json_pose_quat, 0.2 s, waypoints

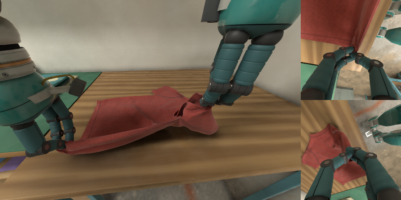R 325 -127 163, 1 0 -100, -90 43 -1, 0, tips 0 -4 144, 12 -4 143, -12 4 147. L 341 166 62, -1 0 -100, -98 -17 0, 0, tips 0 6 143, 12 0 145, -12 3 143. Base. Head -6 34. Camera 196 -9 255, 82 -8 -57, -10 -100 0
{"right": {"position": [0.325, -0.127, 0.163], "rotation": [0.001, -0.533, 0.846, -0.004], "gripper": 0.000, "thumb": [0.000, -0.004, 0.144], "index": [0.012, -0.004, 0.143], "middle": [-0.012, 0.004, 0.147]}, "left": {"position": [0.341, 0.166, 0.062], "rotation": [0.000, 0.766, -0.642, -0.003], "gripper": 0.000, "thumb": [0.000, 0.006, 0.143], "index": [0.012, 0.000, 0.145], "middle": [-0.012, 0.003, 0.143]}, "base": [0.000, 0.000, 0.000], "head": [-0.099, 0.601]}

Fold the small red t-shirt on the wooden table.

{"right": {"position": [0.332, -0.128, 0.168], "rotation": [-0.001, -0.536, 0.844, -0.002], "thumb": [0.000, 0.019, 0.129], "index": [0.012, -0.017, 0.135], "middle": [-0.012, -0.018, 0.134]}, "left": {"position": [0.343, 0.166, 0.063], "thumb": [0.000, -0.015, 0.130], "index": [0.012, 0.017, 0.135], "middle": [-0.012, 0.016, 0.135]}}
